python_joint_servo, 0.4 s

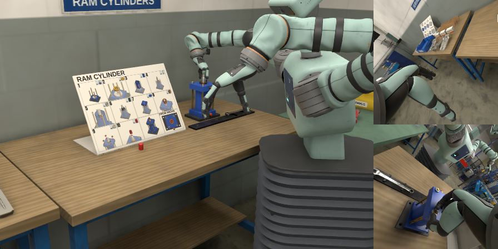R joints 83 92 -83 61 -94 135 3, 423 -520 156, 0 0 -100, -43 90 0, 4, tips 15 28 90, 15 51 90, 6 38 53. L joints 74 147 -50 132 129 -69 57, 328 435 309, 0 0 -100, -94 -35 0, 81, tips 13 10 103, 18 -89 104, 3 -90 105. Torso joints 202. Base. Camera 346 1295 576, 8 -94 -33, -100 -9 1
right.servo_j([1.443, 1.599, -1.451, 1.063, -1.635, 2.351, 0.056])
right.gripper.move(0.004)
right.move_thumb(0.015, 0.028, 0.090)
right.move_index(0.015, 0.051, 0.090)
right.move_middle(0.006, 0.038, 0.053)
left.servo_j([1.287, 2.567, -0.869, 2.296, 2.251, -1.211, 0.998])
left.gripper.move(0.081)
left.move_thumb(0.013, 0.010, 0.103)
left.move_index(0.018, -0.089, 0.104)
left.move_middle(0.003, -0.090, 0.105)
torso.move(0.202)
base.move(0.000, 0.000, 0.000)

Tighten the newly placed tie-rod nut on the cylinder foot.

right.servo_j([1.718, 1.496, -1.803, 1.096, -2.026, 2.611, -0.729])
right.gripper.move(0.009)
right.move_thumb(0.015, 0.023, 0.090)
right.move_index(0.015, 0.054, 0.090)
left.servo_j([1.289, 2.567, -0.870, 2.297, 2.251, -1.212, 0.999])
